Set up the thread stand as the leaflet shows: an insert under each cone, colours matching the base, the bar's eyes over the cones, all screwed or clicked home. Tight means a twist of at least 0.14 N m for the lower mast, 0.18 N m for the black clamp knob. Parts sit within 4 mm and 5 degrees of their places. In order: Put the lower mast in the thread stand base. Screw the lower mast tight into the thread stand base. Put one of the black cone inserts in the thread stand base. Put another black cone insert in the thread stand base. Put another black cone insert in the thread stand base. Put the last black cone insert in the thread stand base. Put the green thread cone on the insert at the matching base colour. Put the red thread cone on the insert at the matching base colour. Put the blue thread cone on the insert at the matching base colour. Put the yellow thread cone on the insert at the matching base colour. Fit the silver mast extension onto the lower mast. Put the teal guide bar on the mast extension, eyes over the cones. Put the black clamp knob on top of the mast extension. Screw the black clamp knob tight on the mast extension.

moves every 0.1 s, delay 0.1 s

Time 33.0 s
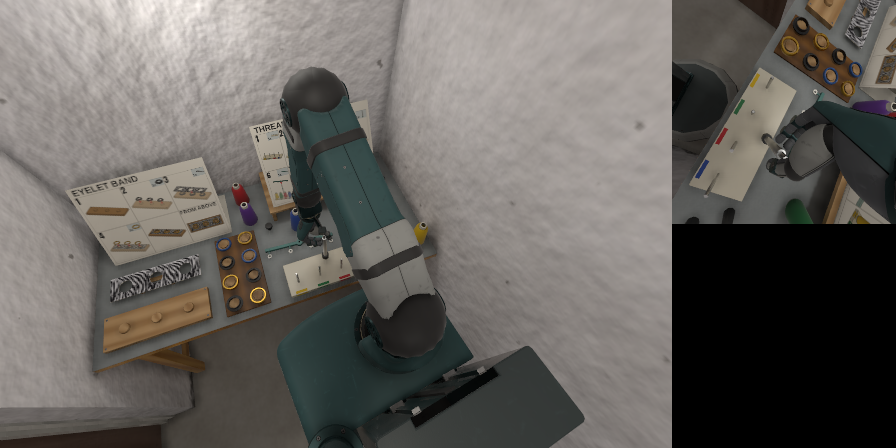C559 R491716365557580520425560474026t515526624i521567626m504568625e493572344

R504500495500441500500
R505500496500441500500
R506499497500441500500
R507499499499440500500
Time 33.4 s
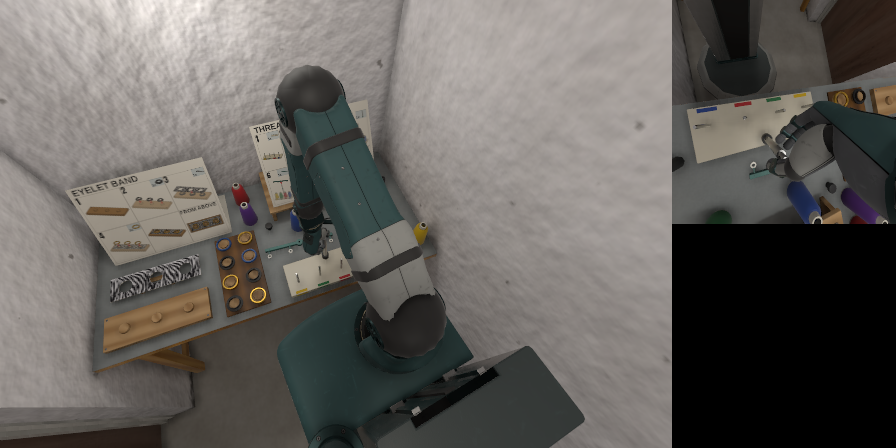C559 R492716364520580557473560425026t515526624i521567626m504568625e494570343

R505500500499454500500
R502500500500478500500
R500500500500494500500
hold
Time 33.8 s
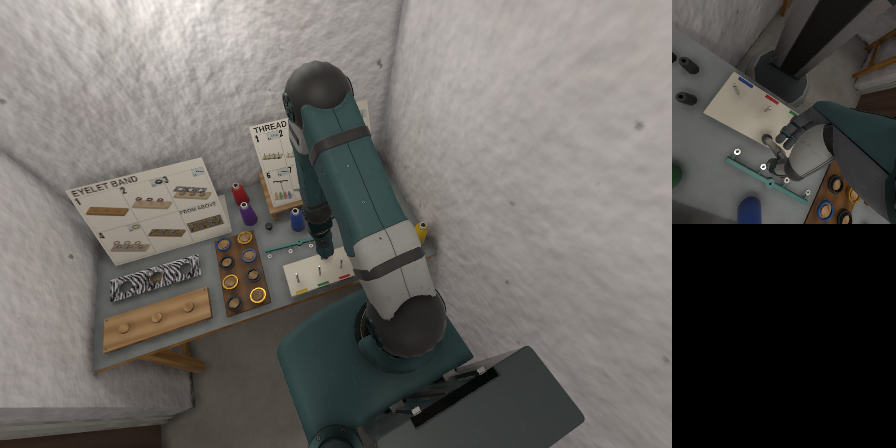C559 R492716364489580559515560422026t515526624i521567626m504568625e495569344

hold
Rt500504500i500494500m500495500
hold
Rt500499500i500493500m500495500
